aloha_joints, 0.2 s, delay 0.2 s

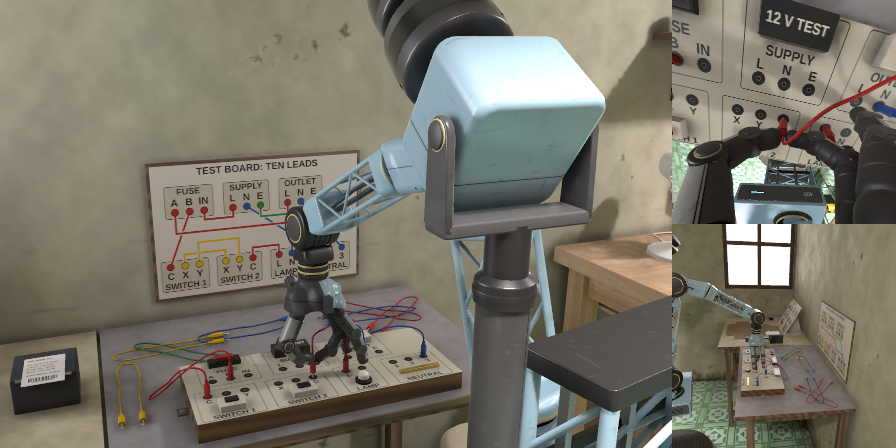R joints -26 7 -22 114 4 62 93, 566 51 899, -3 2 -100, -2 -100 -2, 4, tips 0 -16 159, 30 95 177, 0 12 161, -30 94 176. Torso joints 239. Camera -469 645 1519, 82 -51 -27, -53 -85 0
[-0.449, 0.118, -0.387, 1.989, 0.071, 1.076, 1.618, 0.03, 0.000, -0.016, 0.159, 0.030, 0.095, 0.177, 0.000, 0.012, 0.161, -0.030, 0.094, 0.176, 0.239]

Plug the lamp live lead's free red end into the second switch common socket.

[-0.447, 0.125, -0.386, 1.998, 0.074, 1.062, 1.615, 0.00, 0.000, 0.000, 0.149, 0.030, 0.094, 0.177, 0.000, -0.013, 0.144, -0.030, 0.095, 0.176, 0.239]
